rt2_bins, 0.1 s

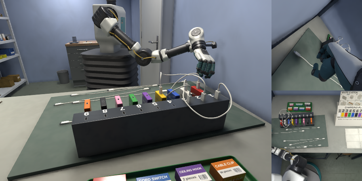R 591 -344 101, -13 -21 -97, 49 -86 12, 8, tips 17 31 106, 18 64 108, 6 43 74, -10 40 66, -21 39 60. Base. Camera 478 -1118 347, -25 89 -39, 96 26 -2

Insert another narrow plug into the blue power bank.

0 136 125 122 138 122 125 233 128 128 128 128 128 128 128 128 128 128 128 128 128 128 128 128 128 128
